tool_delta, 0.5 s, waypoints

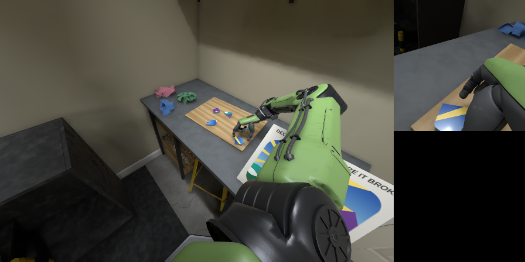R 245 542 492, -15 92 -35, -94 -2 35, 41, tips 14 8 124, 15 86 125, 6 44 74, -10 40 66. Base. Head -40 45. Camera 595, 0 71 70, 100 0 0

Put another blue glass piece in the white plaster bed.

R492504523502495503501t500500500i500500500m500500499r500500500 B500500500 E501500
